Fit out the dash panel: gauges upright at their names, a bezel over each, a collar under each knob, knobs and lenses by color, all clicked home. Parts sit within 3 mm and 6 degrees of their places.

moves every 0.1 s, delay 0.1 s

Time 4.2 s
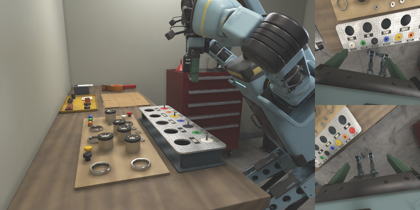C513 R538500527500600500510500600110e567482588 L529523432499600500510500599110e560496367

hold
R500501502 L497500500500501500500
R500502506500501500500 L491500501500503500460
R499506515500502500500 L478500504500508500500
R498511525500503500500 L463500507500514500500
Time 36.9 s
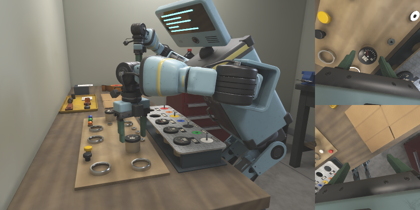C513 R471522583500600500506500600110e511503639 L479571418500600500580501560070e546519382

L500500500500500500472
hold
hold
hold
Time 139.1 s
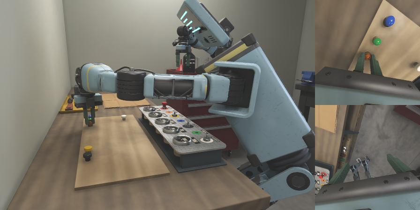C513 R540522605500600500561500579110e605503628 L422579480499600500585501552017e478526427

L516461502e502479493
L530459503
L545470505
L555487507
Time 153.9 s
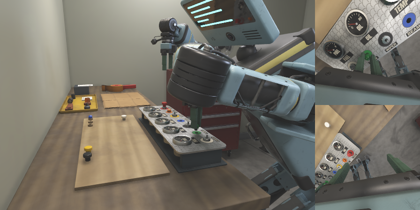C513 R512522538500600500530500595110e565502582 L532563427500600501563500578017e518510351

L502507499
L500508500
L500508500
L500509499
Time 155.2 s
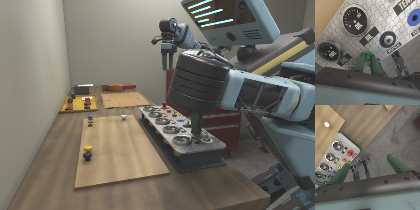C513 R513522538500600500530500595110e565502582 L532568426499600501563500578017e518513350

L500499499
L500498499
hold
hold
L500500500500500500500
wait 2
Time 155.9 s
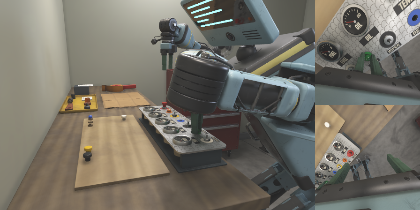C513 R512522538500600500530500595110e565502582 L532568426499600502563500578018e518514350

hold
L500500500500500500511
hold
hold
hold
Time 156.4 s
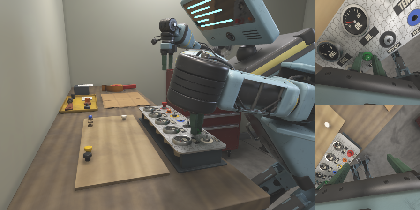C513 R512522538500600500530500595110e565502582 L532568426499600502563499578028e518514350

L500497499
L501490499499500500500
L499486499
L496487499
L485491495500500500513
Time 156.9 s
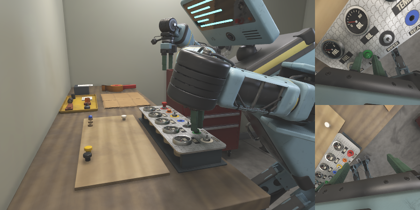C513 R512522538500600500530500595110e565502582 L532564426499600501563500578029e518512350

L466496490
L450500486501500500500
L442500484e507509484
L439500483500501500500e504505492
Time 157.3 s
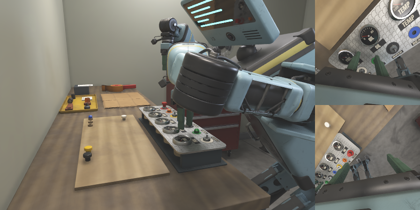C513 R512522538500600500530500595110e565502582 L519562422499600501563500578042e521514345

L437499483e501505496
L438500483e498506501
L438502483500500501500e495506506
L437505483e493506510
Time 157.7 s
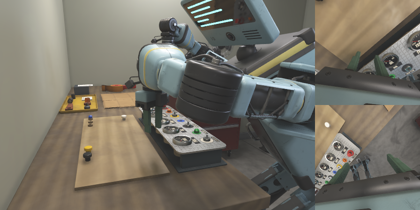C513 R512522538500600500530500595110e565502582 L492561414500600501564499577042e521516343

L436508483e490503516
L438511484500500501500
L439512484
L444513486
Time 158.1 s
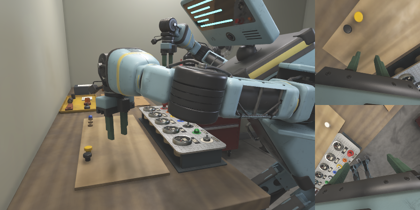C513 R512522538500600500530500595110e565502582 L464565406500600501564499577042e517519350

L457513489500501502500
L472511493
L486507497
L495504501
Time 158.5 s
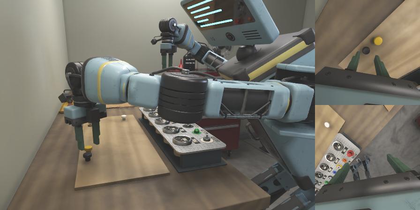C513 R512522538500600500530500595110e565502582 L446570400500600501564500577042e512522361

L499502501
hold
hold
L500500500
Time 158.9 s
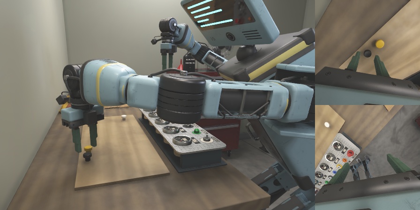C513 R512522538500600500530500595110e565502582 L445572400499600501564500577042e512523362

hold
hold
L499500501
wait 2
L501506500
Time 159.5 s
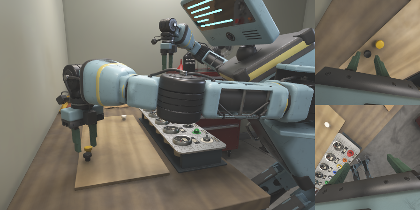C513 R512522538500600500530500595110e565502582 L444572400499600501564500577042e512523362

L501513500499500499500e501501500
L501516499e500504500
L500514500e500507499
L500510500e500506499
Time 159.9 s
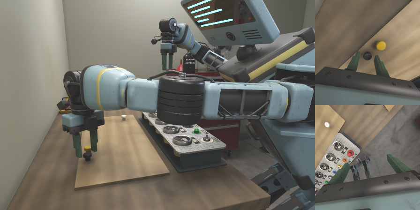C513 R512522538500600500530500595110e565502582 L445577400500600500564501577042e512524362

L500504500e501502499
L500501500
hold
hold
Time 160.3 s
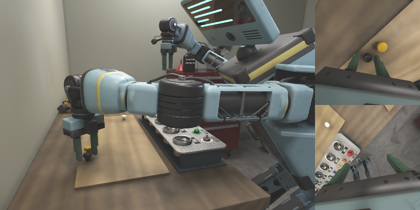C513 R512522538500600500530500595110e565502582 L445579400500600500564500577042e511525362

L500500500500500500460
L500500500500500500460
L500500500500500500460
L500500500500500500472
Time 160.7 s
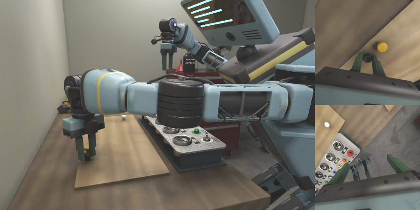C513 R512522538500600500530500595110e565502582 L445579400500600500564500577025e511526362

hold
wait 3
L501487500
L504472502
L516460508
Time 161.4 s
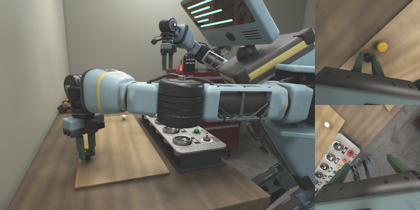C513 R512522538500600500530500595110e565502582 L445577400500600500564500577024e512525362

L530457514e507478486
L543461520e509478484
L551470525
L554484527
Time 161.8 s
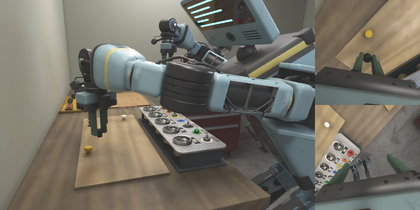C513 R512522538500600500530500595110e565502582 L457559406499600500564501577024e514516356

L554495527500500499500
L555501527e503496495
L555501527e501495500
L556501527500500499500e499495505
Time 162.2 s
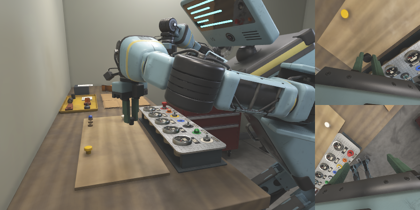C513 R512522538500600500530500595110e565502582 L480555418498600500564501577024e517513352

L555503527e497495510
L555504528e495495515
L555504528500500499500e494493520
L554504527e494491523
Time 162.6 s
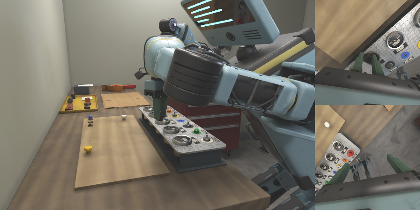C513 R512522538500600500530500595110e565502582 L504556430498600500564501577024e516511355

L550505525
L538505519500500499500
L525504512
L512503506
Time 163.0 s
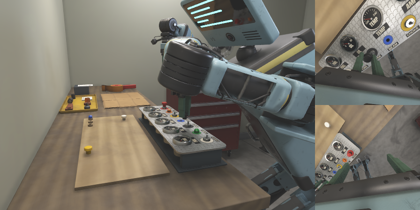C513 R512522538500600500530500595110e565502582 L525557441499600500564501577024e513508366

hold
hold
L499501500
hold
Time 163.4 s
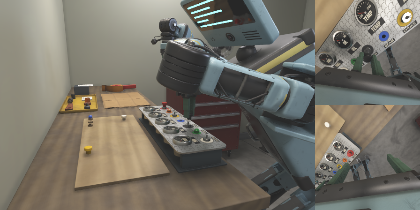C513 R512522538500600500530500595110e565502582 L528558443499600500564500577024e513508367

hold
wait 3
L499502501
L498505502501500500500
L499506502
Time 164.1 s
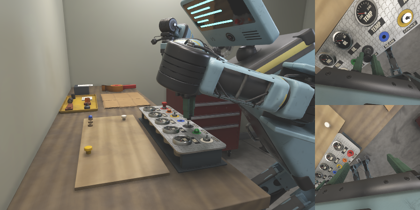C513 R512522538500600500530500595110e565502582 L527559443499600500564500577024e513508368

L500507500
L500509500
L500511500
L500512500
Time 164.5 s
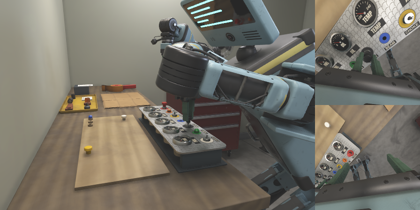C513 R512522538500600500530500595110e565502582 L527562443500600501564500577024e512510368

L500514500
L500515500
L500515500
hold
hold
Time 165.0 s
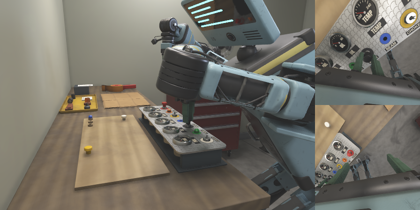C513 R513522538500600500530500595110e565502582 L527563443499600501564500577024e512511367

L500508500
L500503500
L500500500500500500500
hold
L500499500
hold
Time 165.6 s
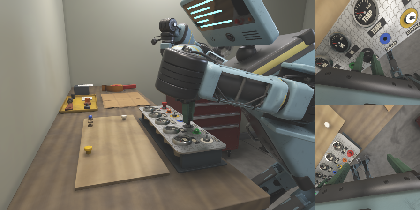C513 R512522538500600500530500595110e565502582 L527563443499600501564500577024e512511368

hold
L500499500500500500511
hold
hold
hold
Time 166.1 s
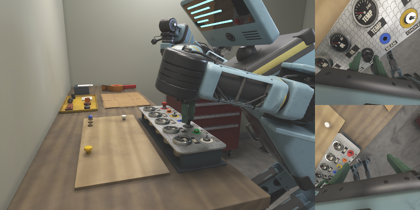C513 R512522538500600500530500595110e565502582 L527563443499600501564500577035e512511367

L500497500
L500491500
L498487500
L495488498
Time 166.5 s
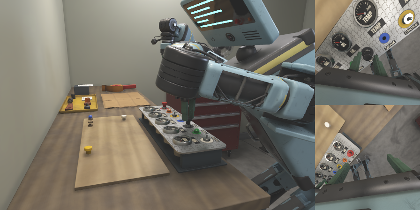C513 R512522538500600500530500595110e565502582 L527560443499600501564500577035e512510367

L483493494500500500506e503497490
L464497487e504503483
L449499482e504508480
L442501480e503510483
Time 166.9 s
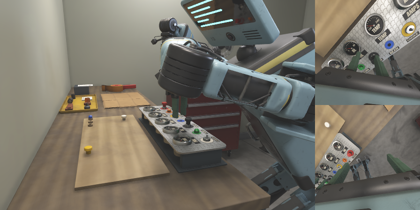C513 R512522538500600500530500595110e565502582 L516557439499600501564500577041e514509363

L440500480501500500500e503508486
L439500479e501507493
L439501479e499508498
L439504479e497506504
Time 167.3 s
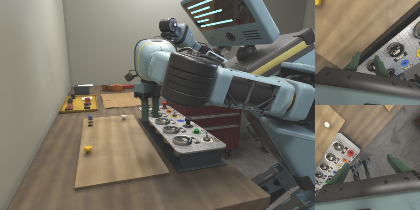C513 R512522538500600500530500595110e565502582 L489557429500600501564499577041e515513357

L439508479e496505508
L440513480
L440517480
L443517482
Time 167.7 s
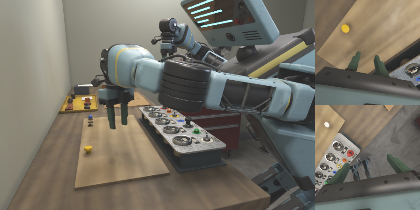C513 R512522538500600500530500595110e565502582 L463562420500600501564499577041e513516361

L449517484
L461517488500499502500
L475516493
L487511497
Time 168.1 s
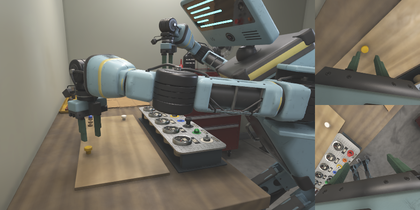C513 R512522538500600500530500595110e565502582 L444570413500600501563499577041e509521372

L496506500
hold
hold
hold
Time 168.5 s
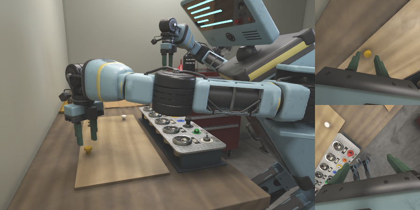C513 R512522538500600500530500595110e565502582 L442572412499600501563500577041e509523374

L500507500e500499499
L501513499499500500500
L501515499
L501514500
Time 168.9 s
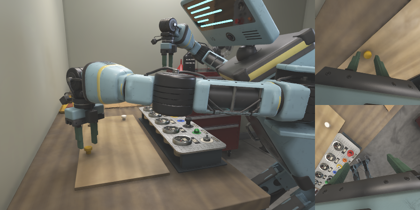C513 R512522538500600500530500595110e565502582 L442575412499600500563501577041e509523374

L501510501
L500505500
hold
L500500500
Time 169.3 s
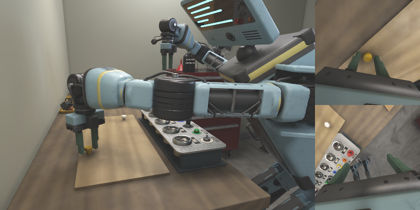C513 R512522538500600500530500595110e565502582 L442579412499600500563501577041e509525373

L500500501500500499460
L500500500
hold
hold
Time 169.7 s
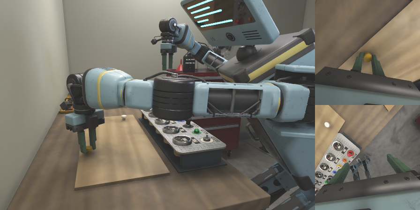C513 R512522538500600500530500595110e565502582 L442579412500600500563500577024e509525374

hold
hold
L501487501
L504473503
L516461513
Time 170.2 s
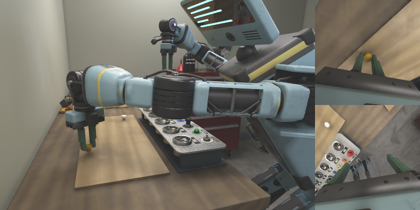C513 R512522538500600500530500595110e565502582 L442575412500600500563500577024e509524374

L529456524
L540460533e505477494
L546471538e504481497
L548485540e502489501
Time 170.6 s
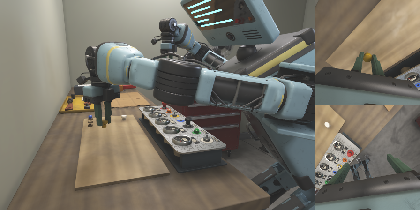C513 R512522538500600500530500595110e565502582 L456558424499600500563501577024e510516371

L548496540e499495507
L549500541500501499500
L549501541
L548501541500500499500
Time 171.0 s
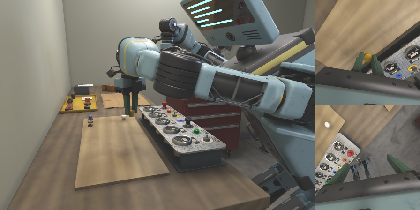C513 R512522538500600500530500595110e565502582 L477555442499600500564501577024e511512373

L547502540
L548503540e499494528
L548504540500500500500e501491530
L547504540e502493535
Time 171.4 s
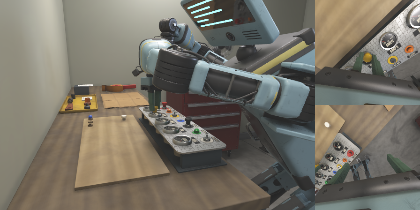C513 R512522538500600500530500595110e565502582 L498556460499600500564500577024e510511383

L545504538e502499536
L535504529e503498528
L523504519e503498519
L511503509e501502510
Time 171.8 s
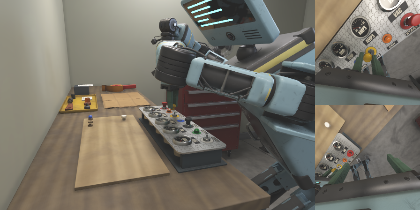C513 R512522538500600500530500595110e565502582 L516558475499600500564501577024e511508398

L503501503500500500500
hold
hold
L500501500
hold
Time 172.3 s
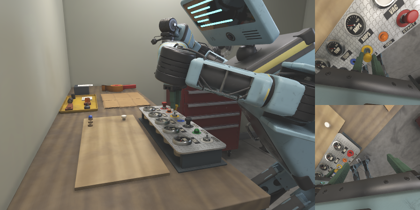C513 R512522538500600500530500595110e565502582 L517558476499600500564500577024e511509400

hold
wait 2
L499502499
L498504499501500500500
L498506500
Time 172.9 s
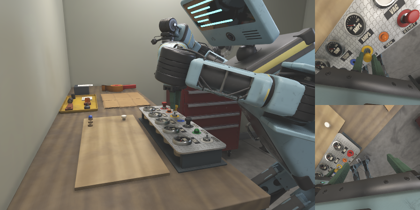C513 R512522538500600500530500595110e565502582 L517559476499600500564500577024e511509400

L499507500
L500509500
L500511500
L500512500
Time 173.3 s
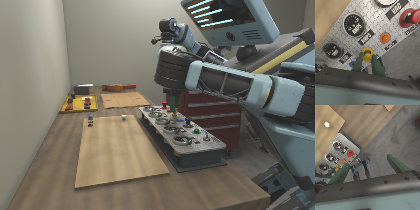C513 R512522538500600500530500595110e565502582 L517563476499600501564500577024e511511400

L500514500
L500515500
L500515500
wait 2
L500508500
L500502500
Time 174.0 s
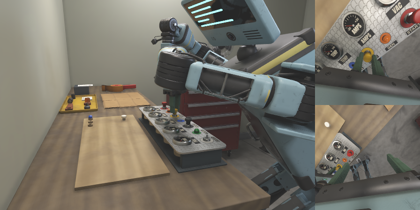C513 R513522537500600500530500595110e565502582 L517563476499600502564500577024e510512399

L500500500
L500499500
hold
hold
L500499500500500500511
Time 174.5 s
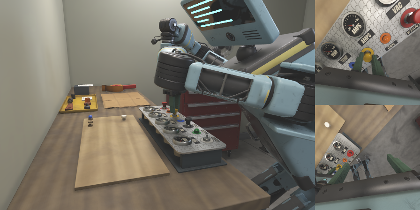C513 R512522538500600500530500595110e565502582 L517563476499600501564499577024e510512399

hold
hold
hold
L500496500
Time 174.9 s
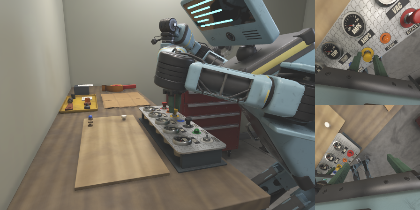C513 R512522538500600500530500595110e565502582 L517563476499600501564499577035e510512399

L500490500
L499488499
L497489498e502491498
L488493491
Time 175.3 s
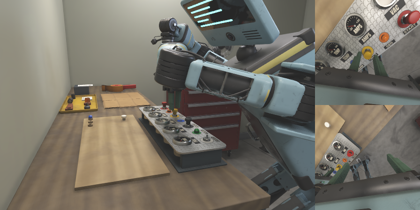C513 R512522538500600500530500595110e565502582 L517559476499600501564499577035e511510399

L475497481
L464499472
L457500467500501500500
L454500464
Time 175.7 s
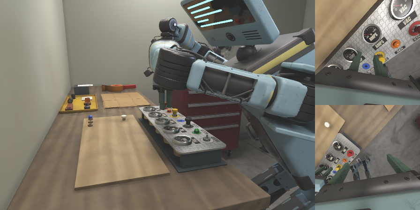C513 R512522538500600500530500595110e565502582 L504557466499600501564499577035e510510392

L452500463e500503472
L452500464e501503476
L453500465500501500500e501504481
L453501464e501503485
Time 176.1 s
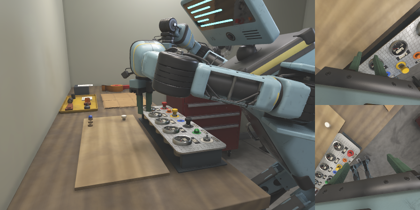C513 R512522538500600500530500595110e565502582 L483558450500600501565500576035e510512379

L453501464
L453505464501500501500
L452509464
L452510465500501501500
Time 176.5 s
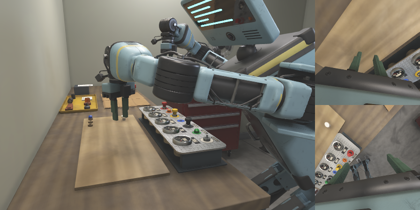C513 R512522538500600500530500595110e565502582 L460560431500600502565499576035e510516374

L454511466
L462512472
L474511482
L486509491
